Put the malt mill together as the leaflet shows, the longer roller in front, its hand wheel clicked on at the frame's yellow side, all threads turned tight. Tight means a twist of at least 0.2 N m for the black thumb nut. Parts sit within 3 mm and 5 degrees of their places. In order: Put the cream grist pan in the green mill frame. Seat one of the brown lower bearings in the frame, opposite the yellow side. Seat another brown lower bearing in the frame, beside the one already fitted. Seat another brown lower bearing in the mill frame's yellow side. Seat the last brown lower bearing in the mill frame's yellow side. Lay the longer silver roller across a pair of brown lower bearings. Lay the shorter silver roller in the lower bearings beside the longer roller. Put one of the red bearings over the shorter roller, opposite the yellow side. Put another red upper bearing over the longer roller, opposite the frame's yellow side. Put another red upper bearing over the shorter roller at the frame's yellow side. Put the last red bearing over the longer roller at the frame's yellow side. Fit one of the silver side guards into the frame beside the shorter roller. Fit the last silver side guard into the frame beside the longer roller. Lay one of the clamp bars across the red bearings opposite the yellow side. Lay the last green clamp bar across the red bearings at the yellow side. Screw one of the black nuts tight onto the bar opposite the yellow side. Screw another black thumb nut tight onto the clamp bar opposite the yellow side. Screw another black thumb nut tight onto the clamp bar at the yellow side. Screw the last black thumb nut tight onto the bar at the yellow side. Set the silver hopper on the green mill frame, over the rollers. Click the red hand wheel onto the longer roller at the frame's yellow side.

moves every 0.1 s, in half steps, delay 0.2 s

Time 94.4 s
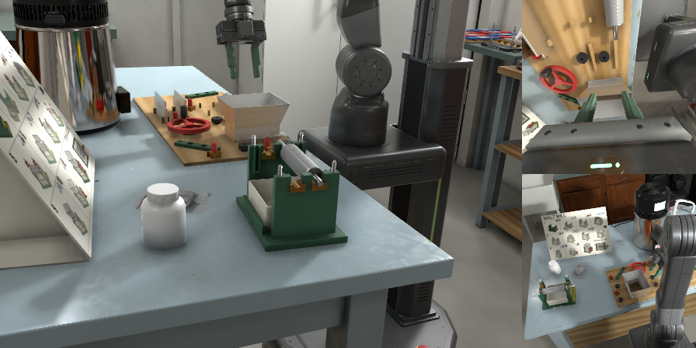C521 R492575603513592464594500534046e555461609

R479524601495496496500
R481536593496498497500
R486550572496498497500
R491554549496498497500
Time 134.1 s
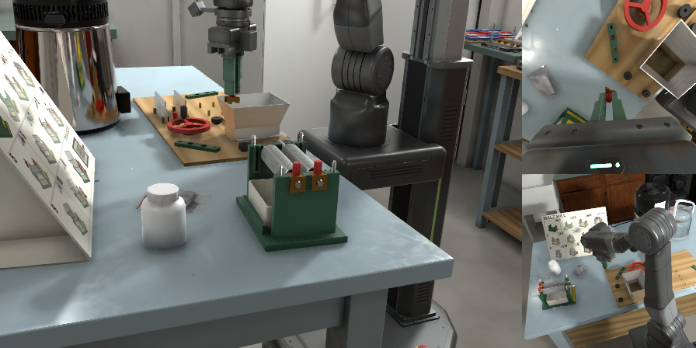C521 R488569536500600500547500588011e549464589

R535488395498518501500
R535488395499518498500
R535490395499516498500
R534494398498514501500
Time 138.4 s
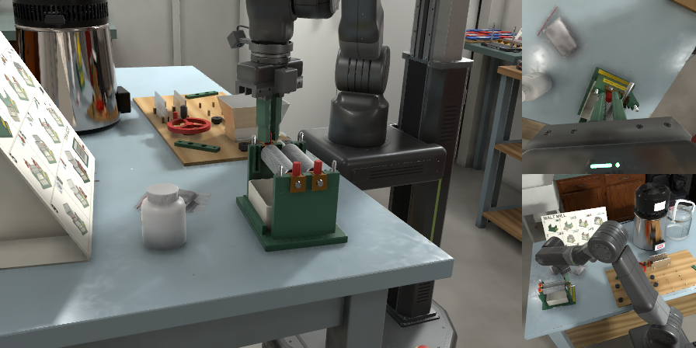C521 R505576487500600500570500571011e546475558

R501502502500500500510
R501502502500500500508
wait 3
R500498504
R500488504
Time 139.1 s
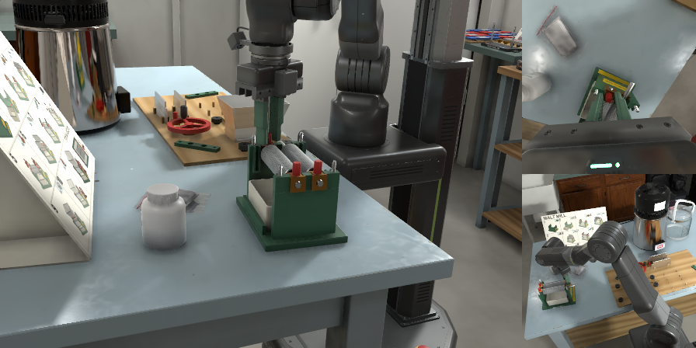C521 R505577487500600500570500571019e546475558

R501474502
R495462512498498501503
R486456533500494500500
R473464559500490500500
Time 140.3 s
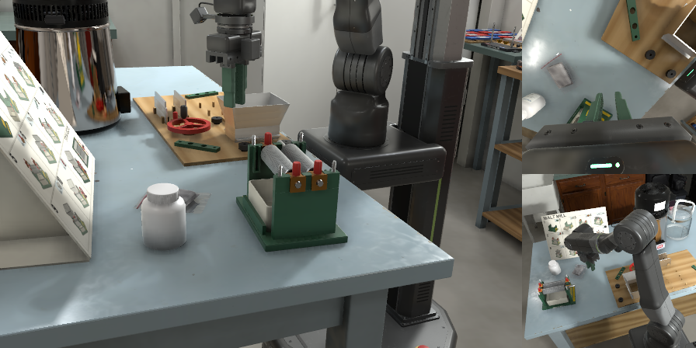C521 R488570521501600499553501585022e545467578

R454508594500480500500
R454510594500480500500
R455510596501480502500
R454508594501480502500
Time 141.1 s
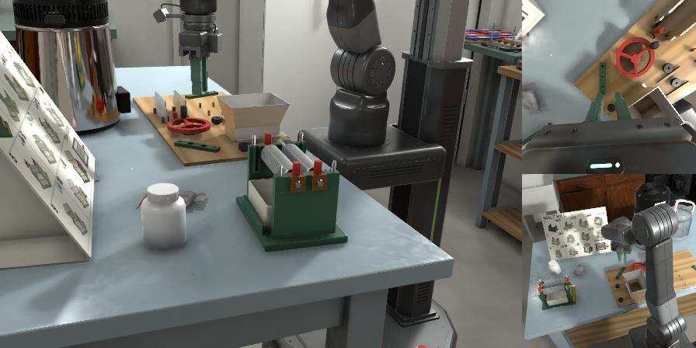C521 R468575562500600499525500597022e540465592

R454512594503482501500
R455518592502482499500
R457528591500484500500
R463542578501486502500
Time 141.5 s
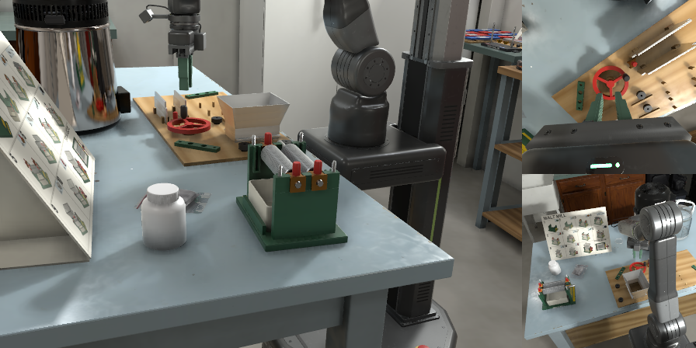C521 R458578583500600500510500599022e534466596

R474554556501488502500
R485554534503490501500
R493542516503494501500
R499524503501496502500
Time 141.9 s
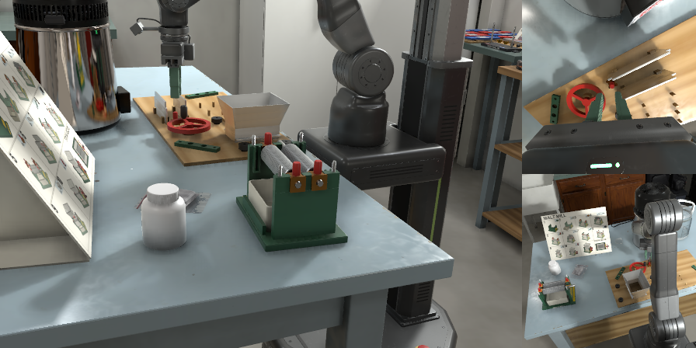C521 R451588598500600499500501600022e524469599

R502510499
hold
hold
hold
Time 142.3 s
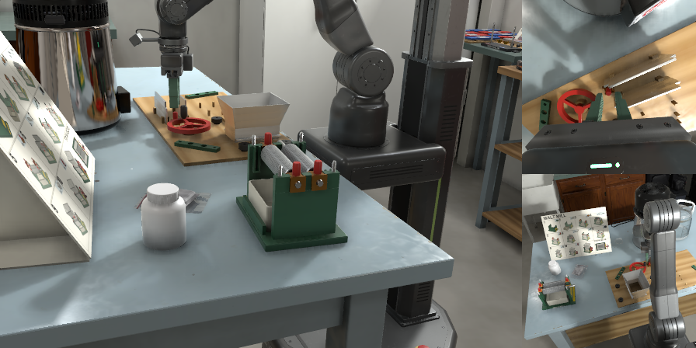C521 R451593599500600500497500600022e519471598

hold
hold
R502498499
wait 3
R503514501
R504528500
R503532501500498500500
R502526499
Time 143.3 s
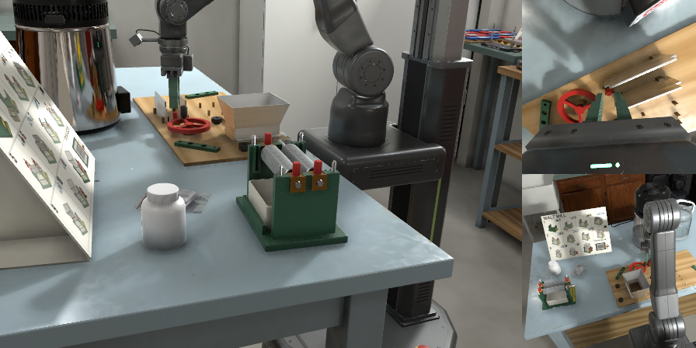C521 R451594598500600500497500600022e518471598

R502516499
hold
hold
R503498501500500500478
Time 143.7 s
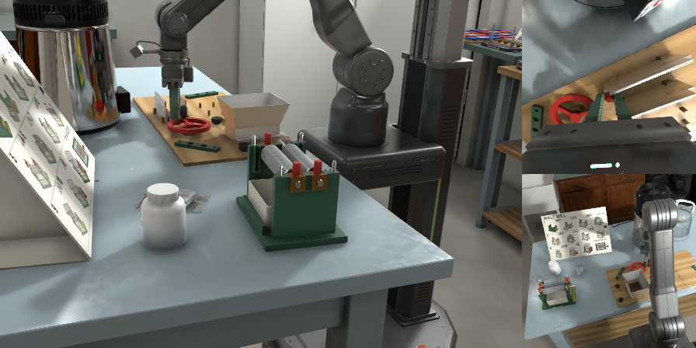C521 R451599598500600500496500600022e515473597

hold
hold
hold
hold
hold
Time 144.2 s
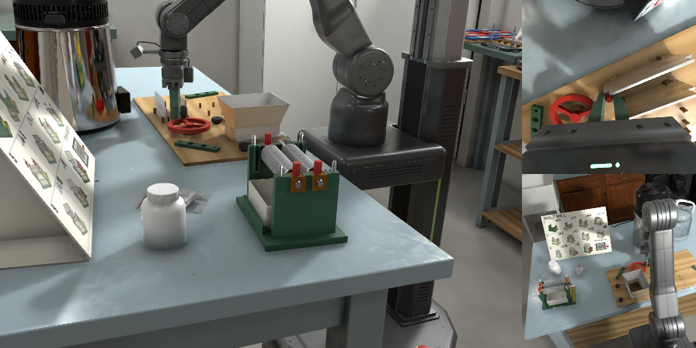C521 R451599598500600500496500600011e515473597

R500496500
R500482500
R503464501
R504440500500498500500
R506422494500494500500
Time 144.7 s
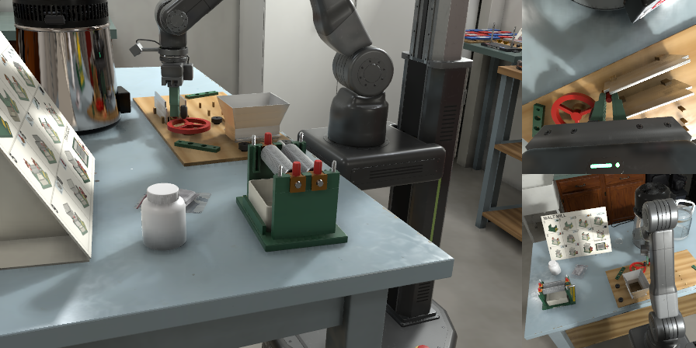C521 R451597598500600500496500600010e515473597

R517416472500484500500
R529422449500476500500
R542442428500470500500
R550462417500466500500
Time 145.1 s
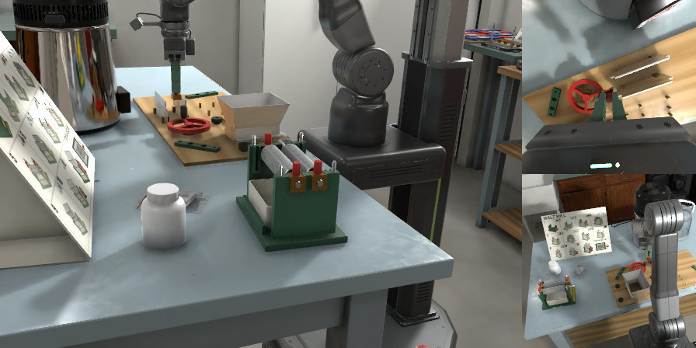C521 R453581594500600500488500599010e526468599

R553478411499466498500
R554486408499464498500
R552490409499464498500
R551490412500464500500
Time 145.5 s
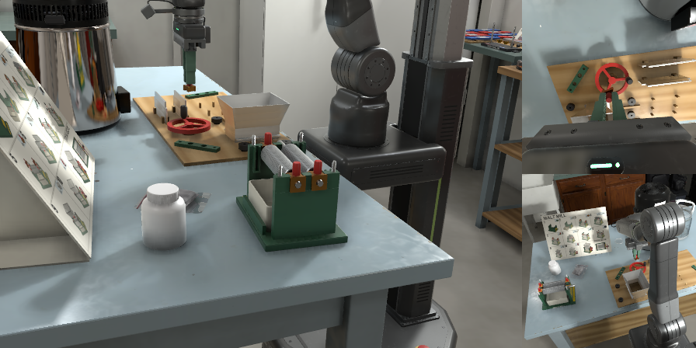C521 R463573576500600500464500593010e538465597

R550490414498464501500
R550490414497462499500
R549490415499462498500
R549490415499464498500
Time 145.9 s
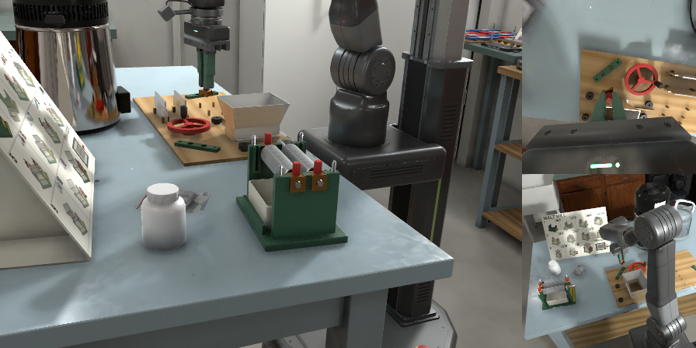C521 R474571557499600500440499580010e544464593

R550490417499464498500
R547490416499462498500
R549492415498462501500
R550490414498464501500
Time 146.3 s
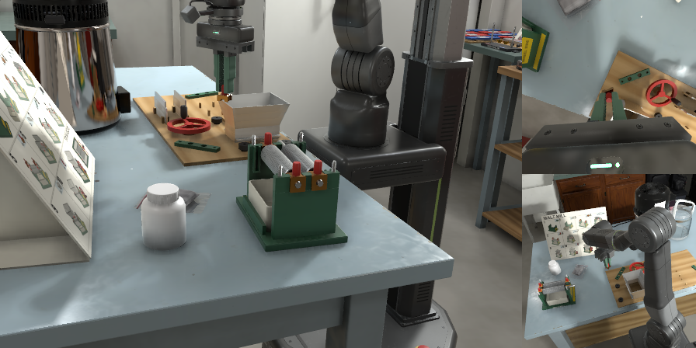C521 R485569538500600501420500560010e547464589

R550488414499464498500
R550490410499464498500
R552490409499464498500
R552490409500464500500
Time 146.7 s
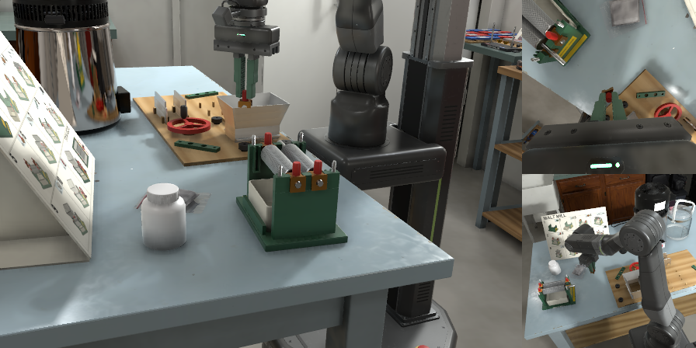C521 R496567519500600501407500536010e549465583

R552492409498468501500
R551496412497470499500
R544508427499474498500
R533522445499482498500
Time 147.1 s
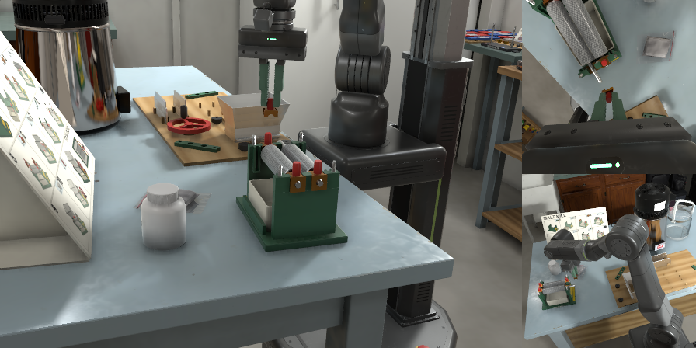C521 R507565499499600500401499511010e550468573

R517530470497490499500
R505528493
R500516504
hold
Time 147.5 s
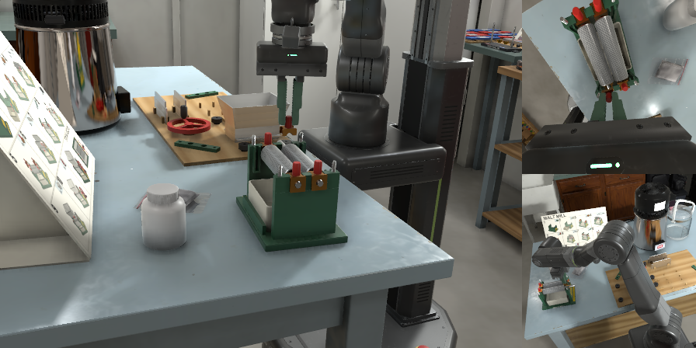C521 R513570488500600500400500499010e551472564

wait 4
R499498503
hold
hold
R499500503
hold
hold
R500502504
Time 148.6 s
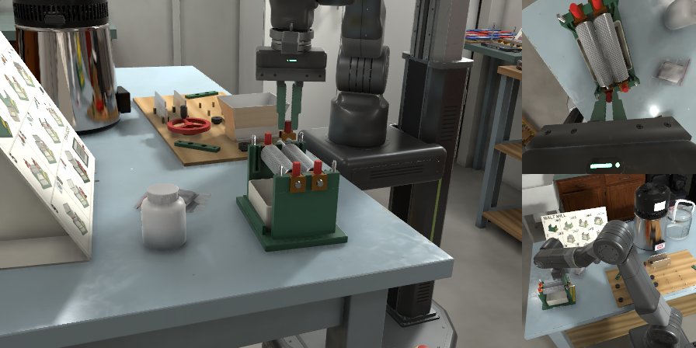C521 R513572489500600500400500499010e551472563

R500506504
R500508504
R501506502
R500502500
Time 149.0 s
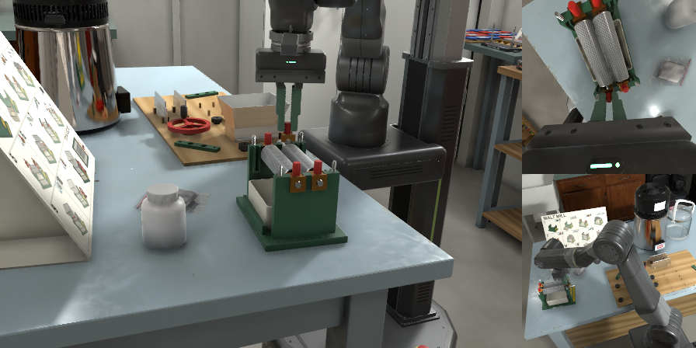C521 R513573489500600500400500499010e551472563

R499500498
R501500502
R502500503
R500500504
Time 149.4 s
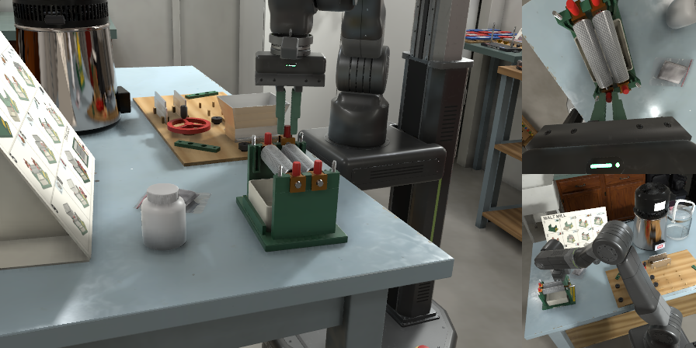C521 R512574489500600500400500499010e550472562

R497498502
R498498501
R502498499
R501498502
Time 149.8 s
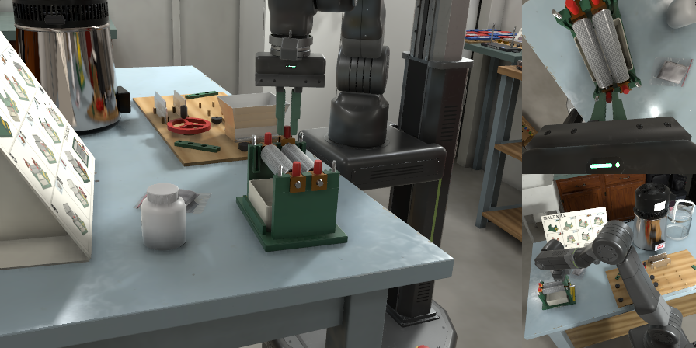C521 R512574489500600500400500499010e550472562

R501500506
R500500504
R501500502
R500502500
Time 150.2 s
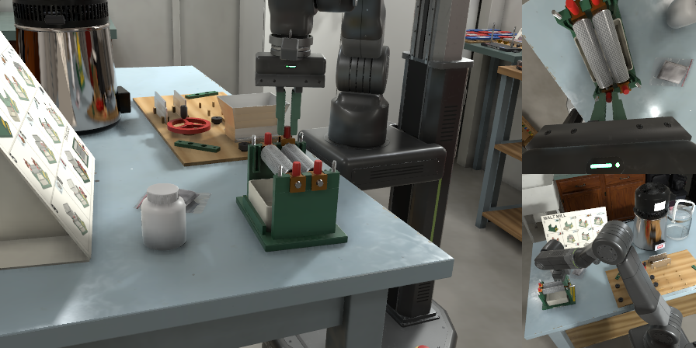C521 R513574489500600499400500499010e550472562

R500502500
R499504503
R499506503
R501508502
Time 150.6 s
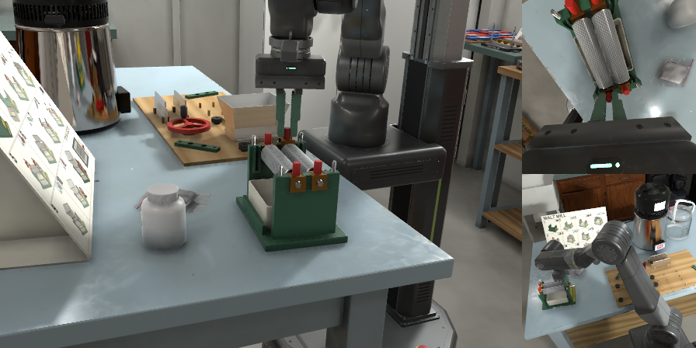C521 R513575489500600500400500499010e550473562

R501508502
hold
hold
R499502503500500500510
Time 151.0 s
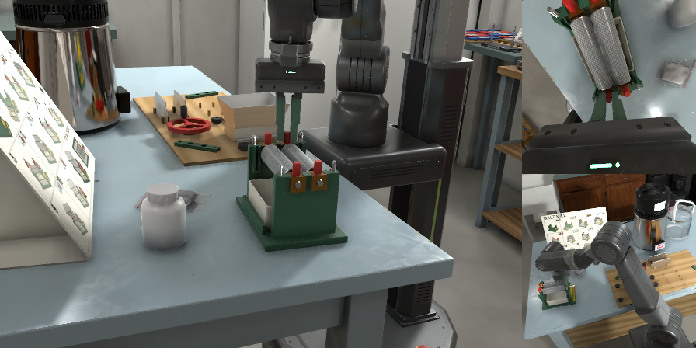C521 R513577489500600500400500499010e550473561

R499502503500500500509
hold
hold
R501490502
R502474503
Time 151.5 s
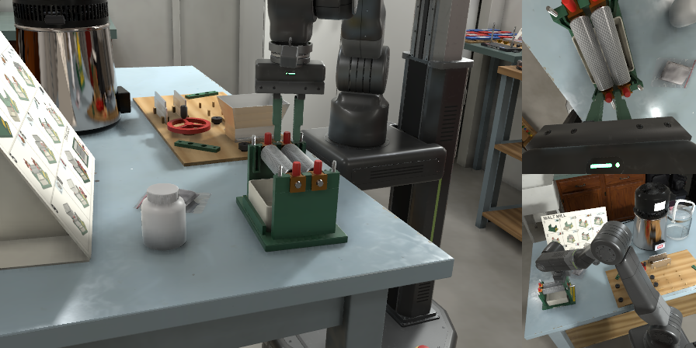C521 R512577489500600500400500499020e550473561

R496462514500500500505
R486456533
R472462557500496500500
R463476581500494500500
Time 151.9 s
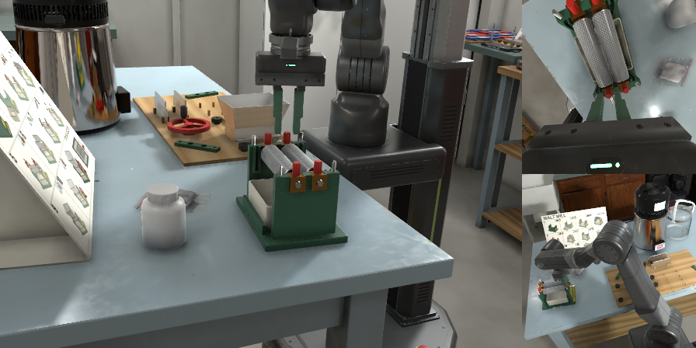C521 R512572490500600500400500499019e551472563

R455492596500494500500
R453500600500494500500
R455502599501492502500
R455504599501492502500
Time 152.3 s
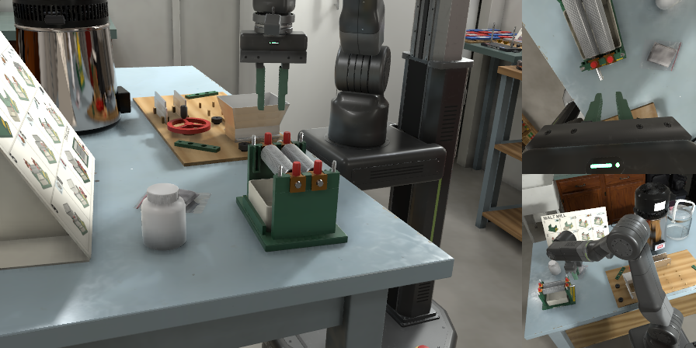C521 R505567506500600499400500495024e550467575

R455504599500492500500
R453504600502492499500
R453502600503492501500
R454502597501492502500
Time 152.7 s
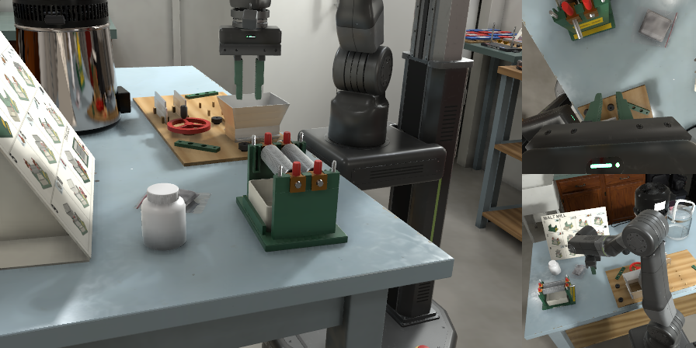C521 R494568527500600499401500490024e550464586

R454502597501492502500
R453504600503490501500
R453504600503490501500
R454504597501492502500
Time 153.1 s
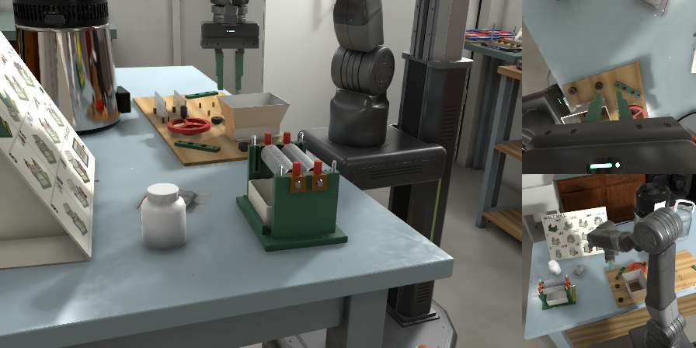C521 R484569548500600499401500484024e549463594

R454502597501492502500
R452502598500492500500
R452504598500492500500
R452504598503492501500
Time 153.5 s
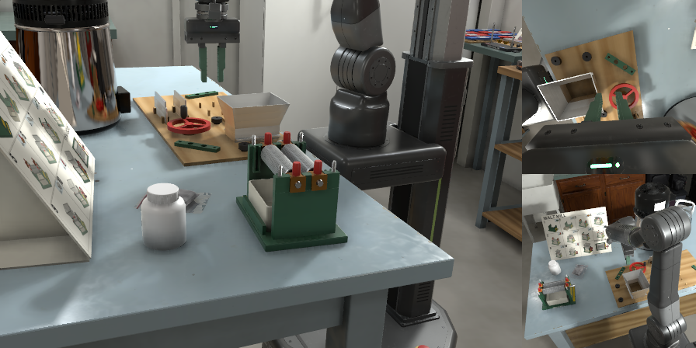C521 R474570570500600500403500477024e548462598

R452504598503492501500
R452504598503492501500
R453510595501492502500
R454520594501492502500
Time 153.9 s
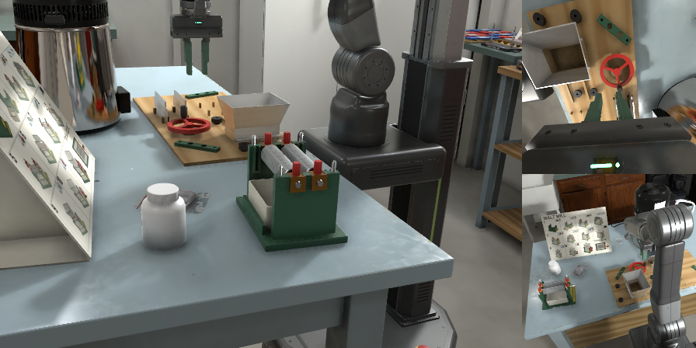C521 R464571591501600499404500471024e542463601

R458534585503494501500
R467550564503494501500
R480554541
R490544519501498502500
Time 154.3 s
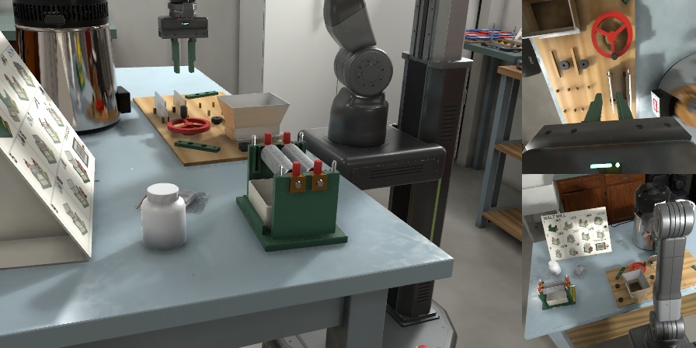C521 R454575611500600500406500466024e531466605

R498528505501498502500
hold
hold
hold
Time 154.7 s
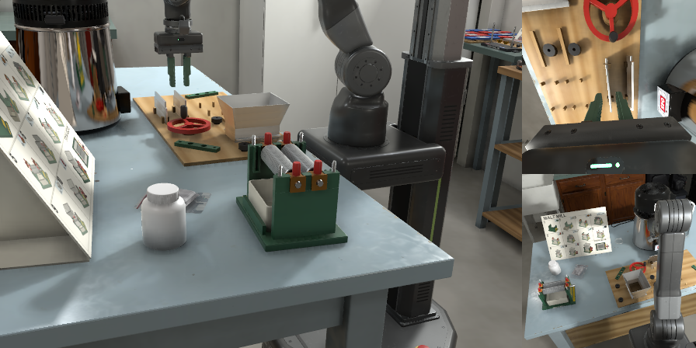C521 R452585617500600500407500463024e523469606

hold
hold
hold
R501500497
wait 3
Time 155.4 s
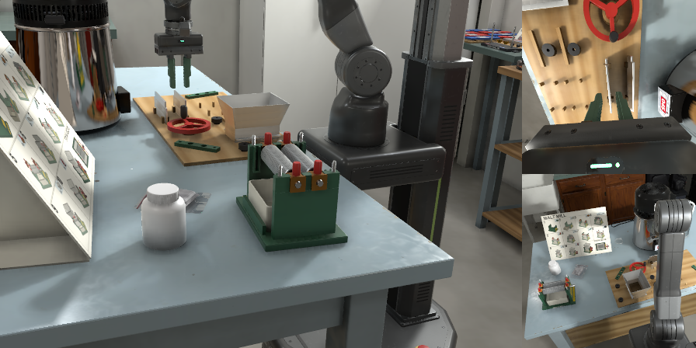C521 R452585617500600500407500463024e523469606

R502512499
R502526499500502500500
R502532499
R502528499
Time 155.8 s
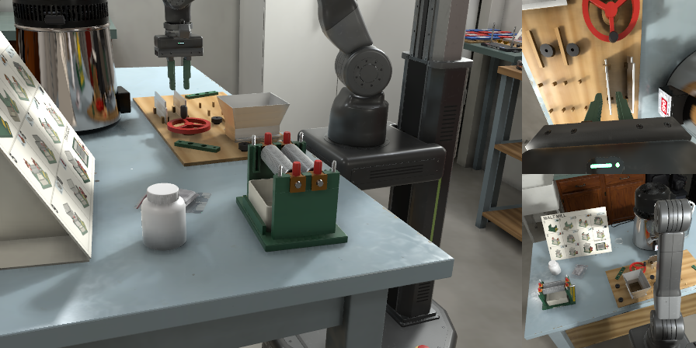C521 R451587616500600500407500464024e523469606

R503516498
hold
hold
R501498502500500500476
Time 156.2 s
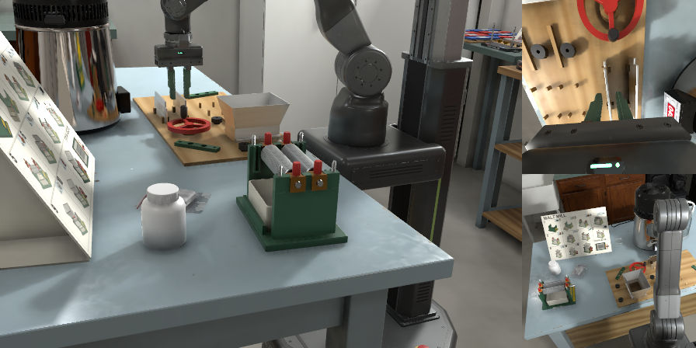C521 R452592616500600500407500464024e519471605

hold
hold
hold
hold
hold
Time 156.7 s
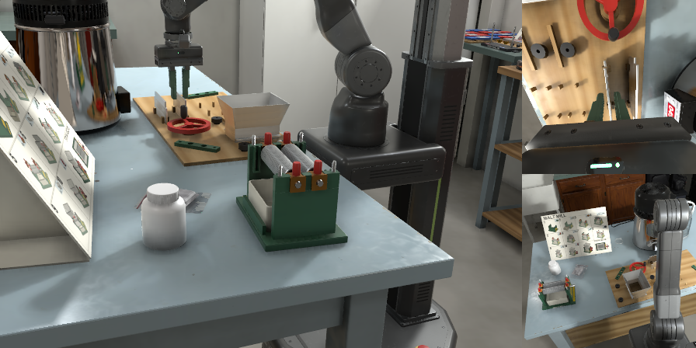C521 R451592616500600500407500464007e519471605

R502496499
R502482499
R502462499
R504436495
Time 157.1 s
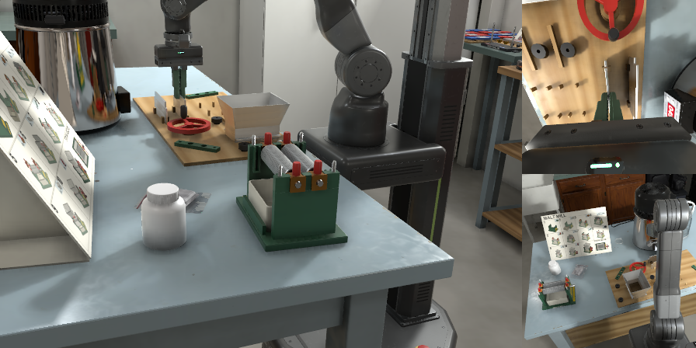C521 R451592616500600500407500464003e519471605

R507418484
R516418459500502500500
R526430432
R532450411
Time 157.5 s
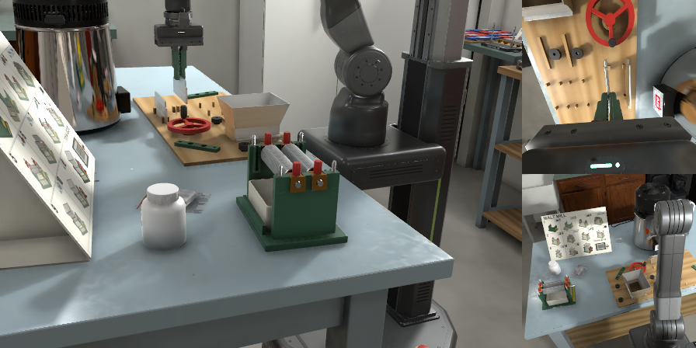C521 R452577614500600500407500464003e527467606

R536468402498502501500
R539480398
R540484395499502498500
R540486395499502498500
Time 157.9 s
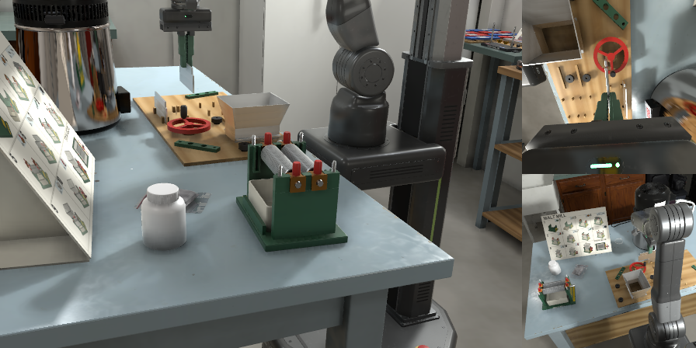C521 R459568594499600501406499466003e539464602

R538486396
R538488396497502499500
R538488396
R538486396500502500500
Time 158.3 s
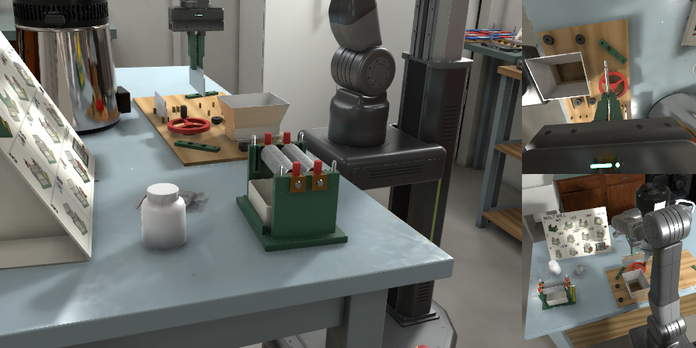C521 R467565572500600501406500467003e545463599

R538486396500502500500
R538488396497502499500
R538488396497502499500
R538486396
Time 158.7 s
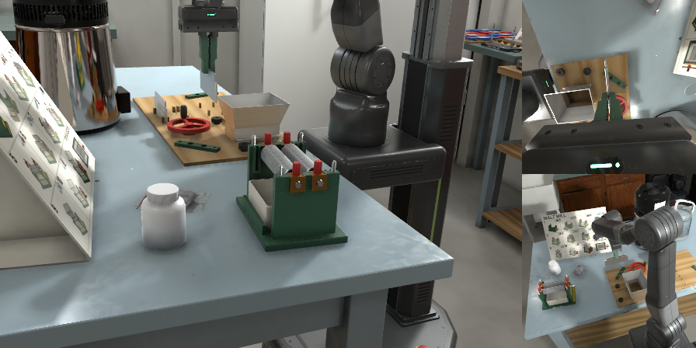C521 R476562549500600501405500468003e547463594

R537486394500502500500
R535488395499504498500
R536488397
R536486397497502499500
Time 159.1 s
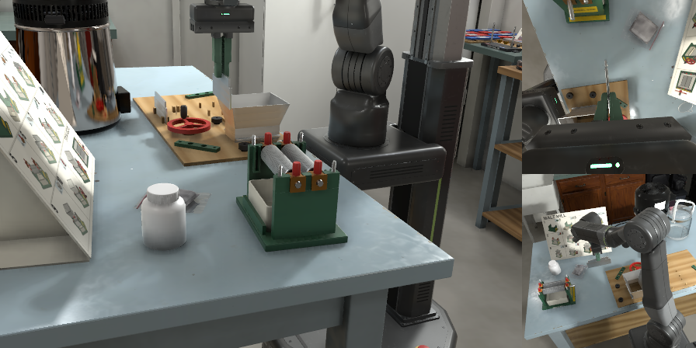C521 R484559526500600501405500470003e546465586

R538486396498502501500
R539486398
R537486399500502500500
R537486399
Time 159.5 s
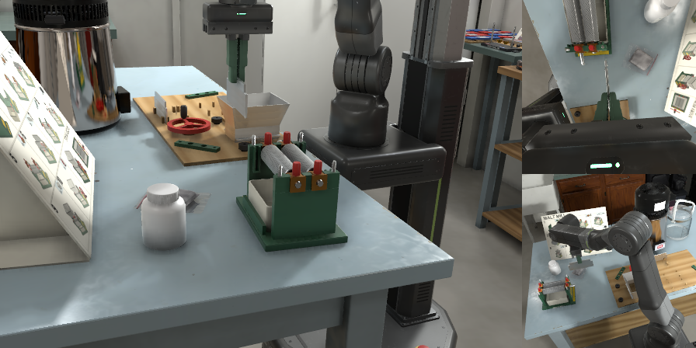C521 R492556503500600500404500471003e546468575

R537488399
R537492399497502499500
R536500404
R525528433
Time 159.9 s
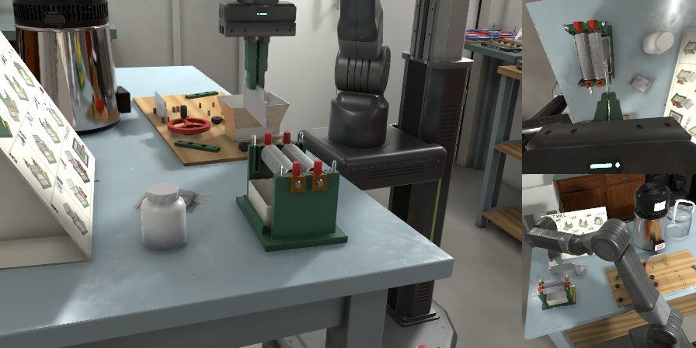C521 R500553481500600501404500472003e546474560

R514552464
R505552488
R502536499
R500518504
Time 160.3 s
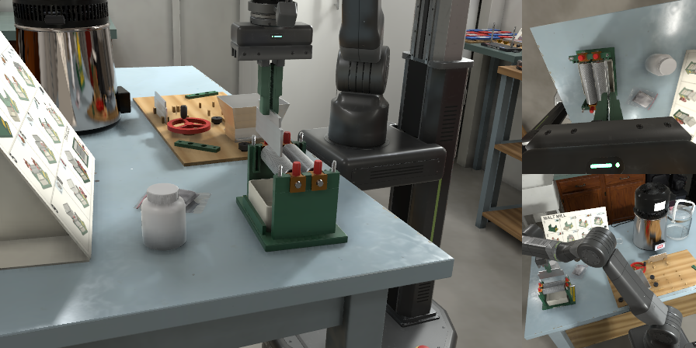C521 R504561467500600500404500473003e546481549

hold
hold
hold
hold
hold
